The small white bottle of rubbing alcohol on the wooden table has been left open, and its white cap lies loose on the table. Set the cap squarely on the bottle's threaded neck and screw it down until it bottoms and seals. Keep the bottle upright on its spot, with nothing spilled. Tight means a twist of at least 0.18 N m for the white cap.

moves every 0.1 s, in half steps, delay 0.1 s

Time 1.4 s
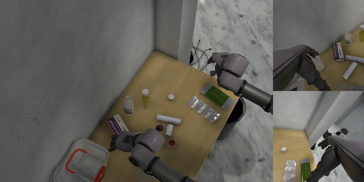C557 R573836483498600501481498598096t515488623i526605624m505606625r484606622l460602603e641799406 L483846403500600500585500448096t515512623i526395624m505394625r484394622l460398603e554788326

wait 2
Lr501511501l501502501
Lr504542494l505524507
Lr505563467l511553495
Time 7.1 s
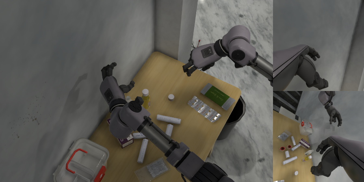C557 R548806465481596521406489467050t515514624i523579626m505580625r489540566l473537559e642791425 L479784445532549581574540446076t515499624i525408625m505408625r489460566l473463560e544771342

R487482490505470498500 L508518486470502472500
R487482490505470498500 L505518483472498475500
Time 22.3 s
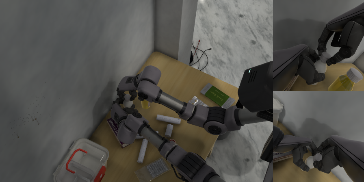C557 R478869474500600499410500543019t514531623i522564624m505565624r488543555l472540550e569843428 L478881473540557572587501451038t514480624i523427625m505427625r488457555l472460551e540833376

R499502497503588499500
R499500497503554499500
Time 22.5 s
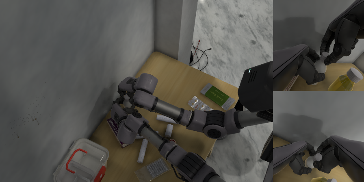C557 R478869474500600499431500573019t515531623i522564624m505564624r488543555l472540550e567841424 L478882473540557572587501451038t514480624i523427625m505427625r488457555l472460551e540833376

R500500500
Rt504528488
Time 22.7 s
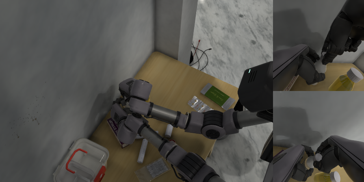C557 R478869473500600500450500586019t514531623i522564624m505564624r488543555l472540550e565838422 L478882473540557572587501451038t514480624i523427625m505427625r488457555l472460551e540833376

Rt503520493i499490497m500490496
Rt502513496i500494498m500493497
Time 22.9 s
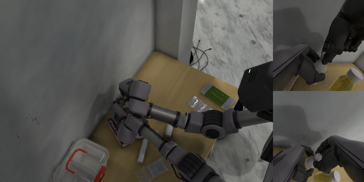C557 R478869473500600500450500587019t515531623i522564624m505564624r488543555l472540550e564838422 L478882473540557572587501451038t514480624i523427625m505427625r488457555l472460551e540833376

R500500500500498500500t500503499i500498499m500498499
R500500500500494500500t499500500i500501500m500501500
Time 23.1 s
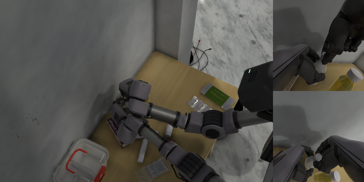C557 R478869473500600500450500587019t515530623i522565624m505565624r488543555l472540550e564838422 L478882473540557572587501451038t514480624i523427625m505427625r488457555l472460551e540833376

R503500499500488500500t499500500
R503500499500474500500t500500499
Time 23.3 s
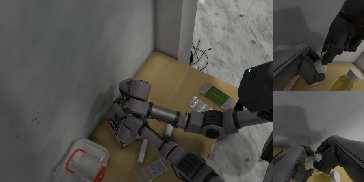C557 R478869473500600500449500586022t515529624i522565624m505565624r488543555l472540550e564838422 L478882473540557572587501451038t514480624i523427625m505427625r488457555l472460551e540833376

R503502499500444500500t500500499i500501500m500501500
R502502501500418500500t500498500i500502500m500502500
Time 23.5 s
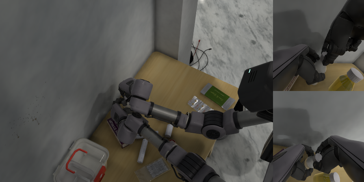C557 R478869473500600500442500581023t514528624i522567625m505566624r488543555l472540550e565839422 L478882473540557572587501451038t514480624i523427625m505427625r488457555l472460551e540833376

R502502501500408500500
R500500500500402500500
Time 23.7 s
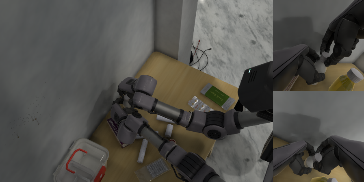C557 R478869473500600501422500562025t515528623i522568625m505567625r488543555l472540550e568842424 L478882473540557572587501451038t514480624i523427625m505427625r488457555l472460551e540833376

R500498500497404501500t500498500r500499503l500499503
R502498501497404501500r500499505l500499504
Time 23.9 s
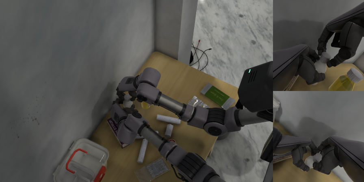C557 R478869474500600501405500531027t514527623i522568625m505568625r488543555l472540550e569843429 L478882473540557572587501451038t514480624i523427625m505427625r488457555l472460551e540833376

R502498501498402499500t501498501m500501501r500499505l500499505
R502500501498408499500r500499505l500499505
